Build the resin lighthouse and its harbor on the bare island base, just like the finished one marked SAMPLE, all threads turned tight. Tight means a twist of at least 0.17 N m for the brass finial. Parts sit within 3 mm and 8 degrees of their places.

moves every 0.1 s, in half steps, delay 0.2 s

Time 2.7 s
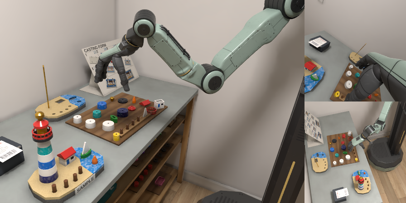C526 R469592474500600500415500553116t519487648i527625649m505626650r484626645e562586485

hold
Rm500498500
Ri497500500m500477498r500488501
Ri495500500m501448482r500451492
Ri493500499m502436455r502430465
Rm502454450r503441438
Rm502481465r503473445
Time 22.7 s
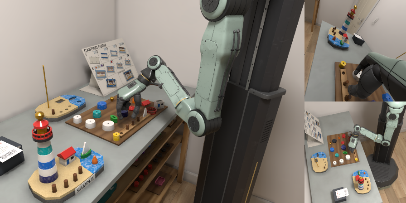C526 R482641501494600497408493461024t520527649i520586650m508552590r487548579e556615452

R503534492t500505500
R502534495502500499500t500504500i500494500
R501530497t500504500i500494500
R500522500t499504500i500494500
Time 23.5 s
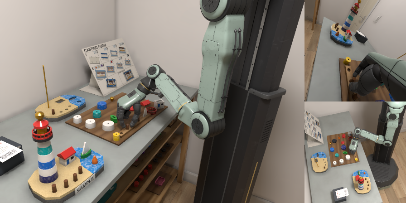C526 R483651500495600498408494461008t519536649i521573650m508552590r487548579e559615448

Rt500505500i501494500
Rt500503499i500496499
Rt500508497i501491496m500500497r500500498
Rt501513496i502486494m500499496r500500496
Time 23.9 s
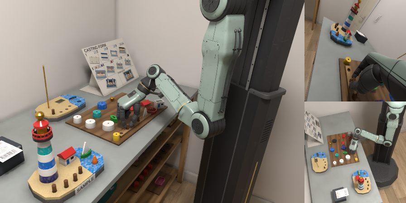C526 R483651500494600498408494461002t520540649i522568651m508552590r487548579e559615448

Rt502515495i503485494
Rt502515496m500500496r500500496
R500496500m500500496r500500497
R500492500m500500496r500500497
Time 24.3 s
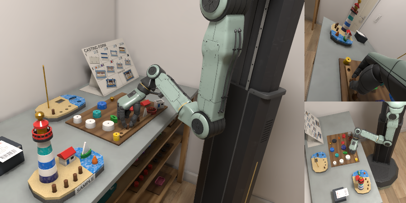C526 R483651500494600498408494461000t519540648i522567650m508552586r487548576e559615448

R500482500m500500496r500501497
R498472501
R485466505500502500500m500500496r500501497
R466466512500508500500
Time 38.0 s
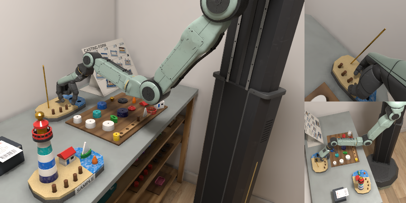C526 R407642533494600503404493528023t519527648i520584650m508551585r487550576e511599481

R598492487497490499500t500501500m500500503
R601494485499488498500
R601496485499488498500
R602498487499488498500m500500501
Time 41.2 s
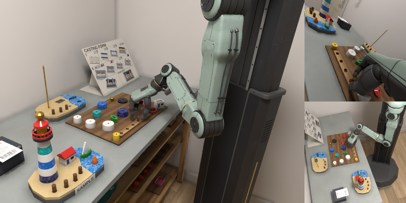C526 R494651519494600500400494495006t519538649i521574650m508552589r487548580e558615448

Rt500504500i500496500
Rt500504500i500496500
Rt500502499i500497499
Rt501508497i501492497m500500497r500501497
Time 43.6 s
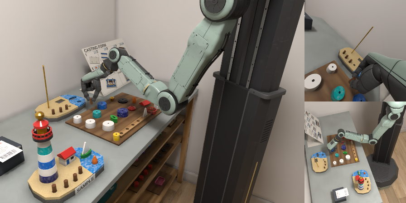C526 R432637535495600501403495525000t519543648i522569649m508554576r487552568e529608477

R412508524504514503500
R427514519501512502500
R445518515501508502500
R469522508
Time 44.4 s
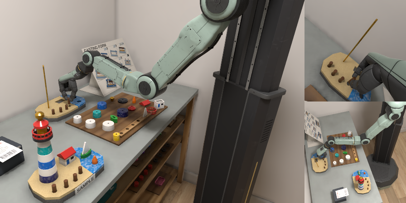C526 R405643542495600502407495537000t519543648i522569649m508554576r487552568e508596485

hold
R501506502
R501512502501500502500
R503514501
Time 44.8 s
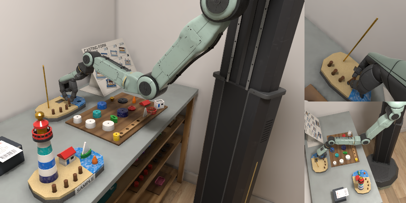C526 R405644543494600502407494537000t519543648i522569649m508554576r487552568e508596485

R502514499
R500514500
R500512500
R500506500
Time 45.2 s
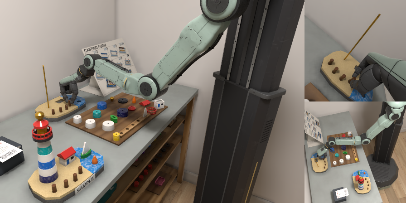C526 R405647543494600502407493537000t519543648i522569649m508554576r487552568e509597485

hold
hold
hold
R500502500t502507498i501493498
Rt501500500i500499500
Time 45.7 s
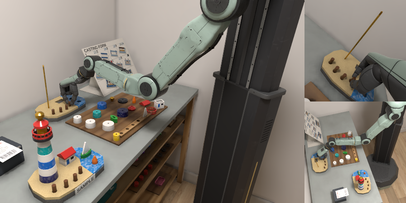C526 R405648543494600503407493537000t519543648i522569649m508554576r487552568e509597485

Rt500499500i500501500
hold
Rt500499500i500501500
Ri500501500
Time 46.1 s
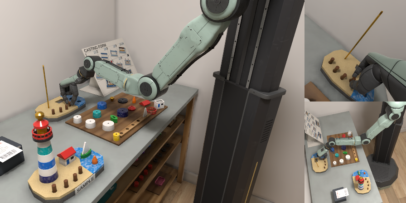C526 R405648543494600503407493537003t520541648i521571650m508554576r487552568e509597485

Rt500495500i499505500m500500501r500500501
R500498500t500491500i499509500m500501504r500498505
R502482499t500489500i498512500m500498508r500499506
R507466497t500488500i499512500m500496507r500499506
R523466491500490500500t500489500i499511500m500499507r500499506
R538476486500478500500m500500506r500498505
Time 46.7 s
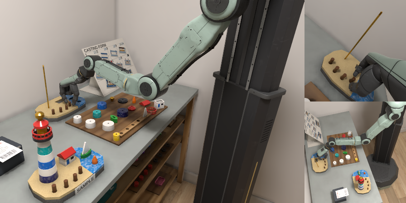C526 R405645543493600503407493537018t519530648i520582650m508553582r487551573e509597485

R549486481499470498500r500498504
R557492480498466496500
R560498478498466496500
R560498478499466498500
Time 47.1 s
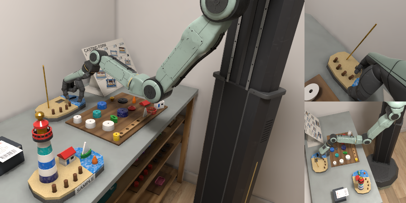C526 R413641540494600502403493524031t519522648i519590650m508552589r487549579e514600484

R560498478498464496500
R560498478498464496500
R560498478498466496500
R560498478498466496500
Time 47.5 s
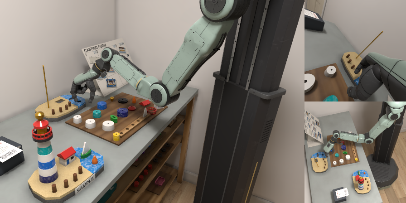C526 R426640535495600501400495497031t519521648i519591650m508552589r487548579e521603484

R560498478498466496500
R560498478500466496500
R560500478500464496500
R560500478498464496500
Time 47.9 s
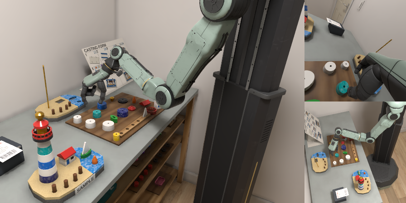C526 R440639530496600500404496471031t519521648i519591650m508552589r487548579e527605483

R560500478498466496500
R559500479501466497500
R554504479501466497500
R547510482498470496500
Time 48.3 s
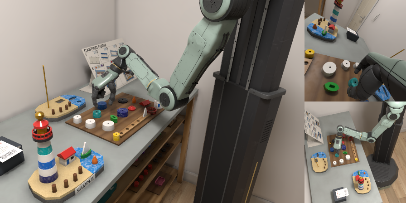C526 R453639525498600500415498447031t519521648i519591650m508552589r487548579e530607482

R531516490498482496500
R514518496
R504512498
hold
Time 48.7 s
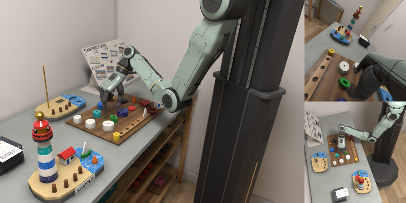C526 R463641521499600500428500431031t519521648i519591650m508552589r487548579e533608481

hold
R502514495t500503500i500499500
R506528493t500506500i500495500
R506534493
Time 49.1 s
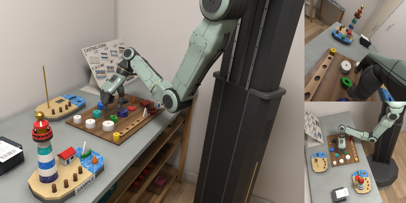C526 R464643521500600500428500431031t519521648i519591650m508552589r487548579e534608480

R503534496t500504500i500495500
R501530497t500503500i500495500
R502522499t500503500i500495500
Rt500503500i501495500
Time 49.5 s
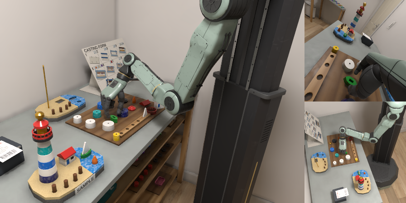C526 R464650520500600500428500431023t519527648i520586650m508552589r487548579e535609479

R500502500t500503500i501495500
Rt500504500i501495500
Ri500495500
Rt500504500i500495500
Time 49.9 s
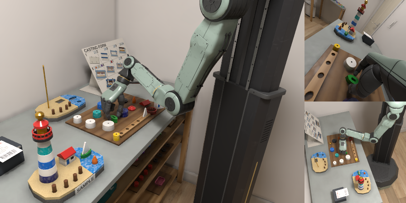C526 R465653520500600500428500431016t520531649i521579650m508552589r487548579e536609478

Rt500504500i500495500
Rt500504500i501495500
Rt500504499i501495499m499500499
Rt501510497i502490496m500500497r500500497
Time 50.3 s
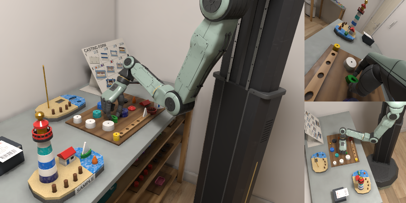C526 R465653520500600500428500431011t520534649i521575650m508552589r487548579e536609478

Rt501515496i502486495m500500496r500500496
R500498500m500500496
R500492500t501515496i502486496m500500496r500500497
R500474500m500500496r500500497
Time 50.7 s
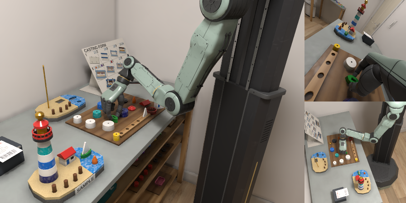C526 R465653520500600500428500431009t520535648i521573650m508552587r487548577e536609478

R500456500t502515496m500500496r500500497
R495446504500502500500m500500496r500501497
R486446509500506500500m500500496r500501497
R469464519500516500500
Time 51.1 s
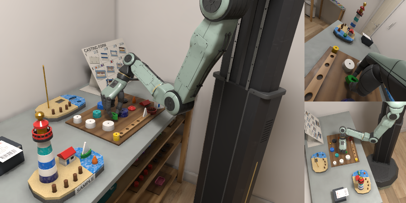C526 R465647520500600500428500431009t519536648i521573650m508553582r487548573e535609479

R452486534500526500500m500501497r500501497
R442496541500532500500
R437496545500536500500
R436498548501538502500r500502499
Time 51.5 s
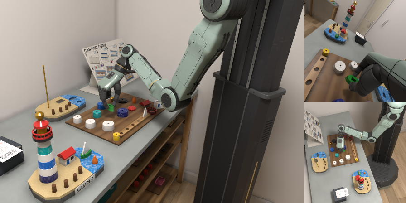C526 R458639524500600500420500440009t519536648i521573650m508553577r487550570e531607483

R436498548501538502500
R436498548501536502500
R435500551503536501500
R435502549503538501500
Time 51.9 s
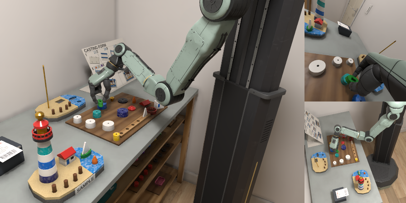C526 R442639536501600499405500468009t519536648i521573650m508554576r487552568e523602489

R436500548504538503500
R437500550504538503500
R436502548501538502500
R436502548501536502500
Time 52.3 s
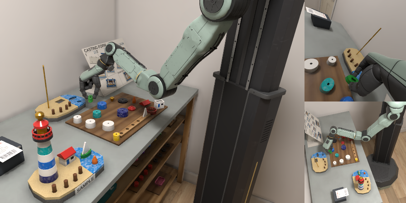C526 R428639547500600500400500496009t519536648i521573650m508554576r487552568e515596493

R437502550503536501500
R437504550503538501500
R438506547503538501500
R445512542503532501500
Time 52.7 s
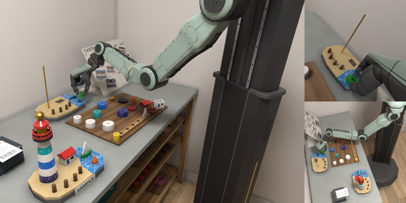C526 R414639558501600499403501524009t519536648i521573650m508554576r487552568e505588498

R456516534503526501500
R475520518503516501500
R492522506t503515496
R501516502
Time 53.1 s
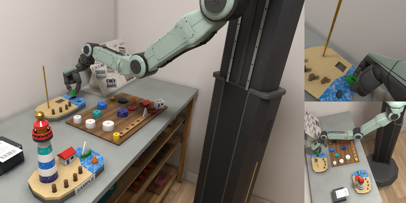C526 R403642566501600499410501544009t519536648i521573650m508554576r487552568e498579502

hold
hold
R498506501
R496510502500498500500
